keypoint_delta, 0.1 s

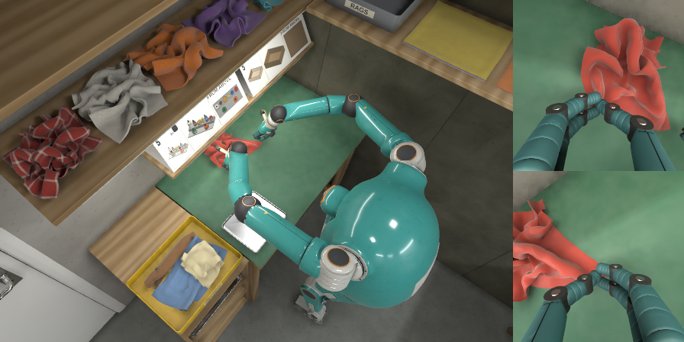R 36 1372 998, -31 93 18, 86 19 48, 0, tips 0 -5 145, 12 5 146, -12 4 146. L -103 1368 859, -21 91 36, 48 -22 85, 0, tips 0 5 145, 12 -5 146, -12 -5 146. Base. Camera 1422, 1 86 51, 100 -1 0

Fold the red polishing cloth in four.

R488509501504503498502501501t500502499i500499499m500499500 L491510507503501497499499499t500499500i500501499m500501499 B500500500
